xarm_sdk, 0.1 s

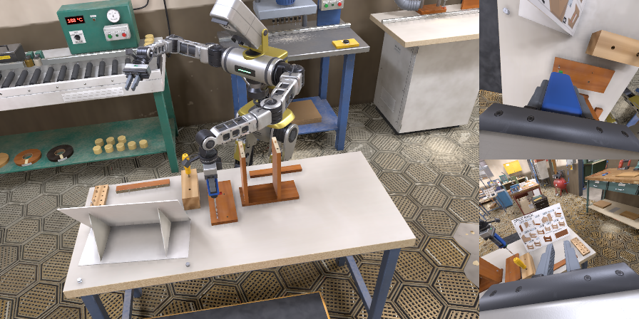R 504 -336 413, 84 41 -36, 44 -90 0, 20. L 614 224 205, 0 0 -100, -68 -73 0, 42. Base. Camera 1377 1062 1194, -59 -53 -62, -63 78 -7
right.set_servo_cartesian([503.6, -335.6, 413.1, 179.9, -69.1, 25.9])
right.set_gripper_position(151)
left.set_servo_cartesian([614.2, 223.6, 205.0, 179.9, -0.3, -43.2])
left.set_gripper_position(323)
base.move(0.0, 0.0, 0.0)

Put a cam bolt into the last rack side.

right.set_servo_cartesian([503.5, -335.6, 413.1, 179.9, -69.1, 25.9])
left.set_servo_cartesian([613.8, 223.5, 197.9, 179.9, -0.3, -43.2])
left.set_gripper_position(245)
base.move(0.2, 0.0, 0.0)
